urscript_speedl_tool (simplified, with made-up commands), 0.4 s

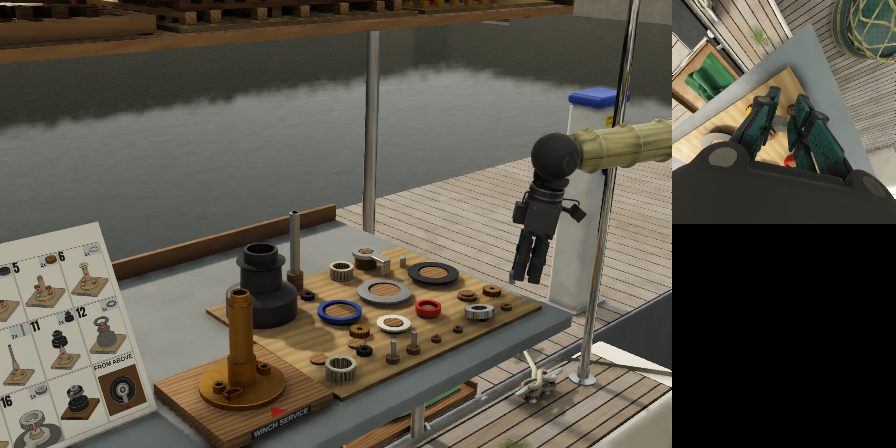R 377 599 1396, -12 99 3, -16 1 -99, 21. Camera 684, 0 34 94, 100 -1 0

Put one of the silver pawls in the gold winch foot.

speedl(in_tool([-0.116, 0.190, -0.011, 0.03, -0.01, 0.23]), a=5)
rq_move(220)
